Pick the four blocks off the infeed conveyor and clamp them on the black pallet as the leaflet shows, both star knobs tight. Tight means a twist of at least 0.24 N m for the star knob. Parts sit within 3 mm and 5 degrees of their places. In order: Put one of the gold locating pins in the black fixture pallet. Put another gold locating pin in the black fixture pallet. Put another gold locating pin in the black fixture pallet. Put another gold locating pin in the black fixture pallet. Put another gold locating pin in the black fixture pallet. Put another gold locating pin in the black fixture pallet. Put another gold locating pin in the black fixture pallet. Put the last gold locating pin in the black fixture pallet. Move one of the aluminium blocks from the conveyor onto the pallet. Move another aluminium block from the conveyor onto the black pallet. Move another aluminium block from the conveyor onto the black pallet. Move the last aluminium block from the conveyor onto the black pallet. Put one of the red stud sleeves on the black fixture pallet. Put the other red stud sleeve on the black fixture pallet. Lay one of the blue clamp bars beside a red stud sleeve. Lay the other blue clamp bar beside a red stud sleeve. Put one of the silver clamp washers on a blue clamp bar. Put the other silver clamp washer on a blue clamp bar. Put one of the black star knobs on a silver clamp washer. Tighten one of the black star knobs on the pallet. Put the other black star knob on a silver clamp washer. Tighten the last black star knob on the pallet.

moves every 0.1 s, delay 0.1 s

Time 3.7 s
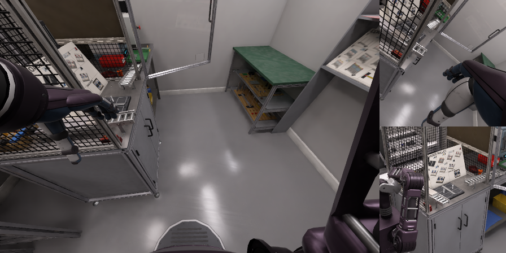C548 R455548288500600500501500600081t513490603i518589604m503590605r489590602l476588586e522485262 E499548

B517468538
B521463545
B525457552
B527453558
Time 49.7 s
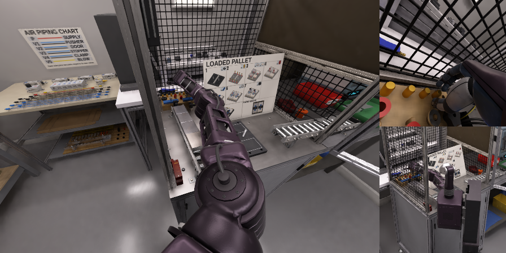C544 R502601437509596526533473590018t513524604i520555606m506555605r491534555l482533550e520567342 E440543

Rt500504500i500494500m500496500
Rt500504500i500494500m500496500
Rt500501500i500496499m500496500
Rt500499500i500499499m500495500
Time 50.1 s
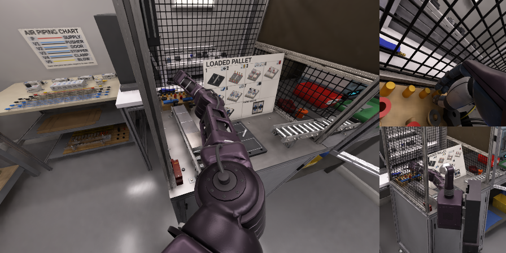C544 R502601437509596526533473590008t513528605i520548606m506550605r491534555l482533550e520567342 E440543

Rm499495500
Rt500504499i499497499m499500500
Rt501509498i499495499m500500499r500500499l500500499
Rt501510498m500500499r500500497l501500498
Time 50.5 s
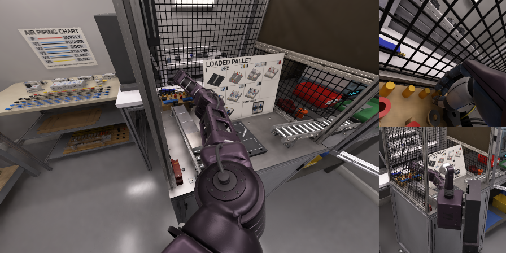C544 R502601437509596526533473590007t512528605i520547605m505547605r491534555l482533550e520567342 E440543

Rt501508498m500498499
Ri499495498l501500498
Rm500497498r500500498l500500498
Rr500500498
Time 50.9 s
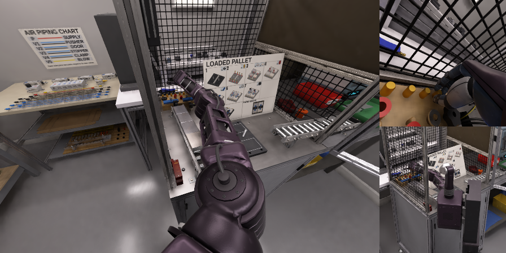C544 R502601437509596526533473590005t512529605i521547606m505547605r491534553l482533548e520567342 E440543

Rr500500498l500500498
Rt501508497r500501498
R500492498l500501498
R499480497
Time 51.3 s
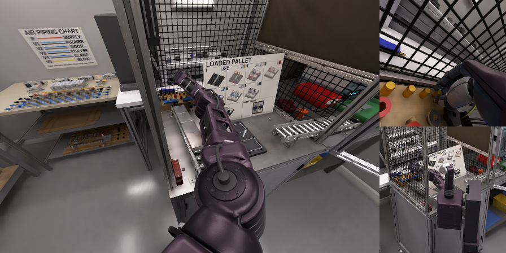C544 R502601437509596526533473590005t512529604i521546605m505547605r491534550l482533545e520567342 E440543

R496475493500496500500e511488501
R491479485498489500500t502507498r500501499l500501499e522492500
R487486479496484500500t502508498i498495498e527495498
R484490478496482500500t502509498i498494498r500501499
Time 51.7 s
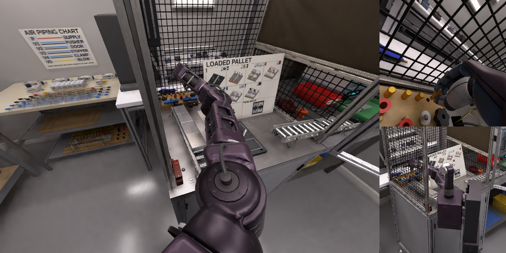C544 R499592433507597525523474594005t512529604i521546605m505547604r491535549l482534544e525563342 E440543

R483492478496482500500m500497499r500501499
R483493478496482500500r500501499
R484493477496481500500l500500499
R485493476495481500500
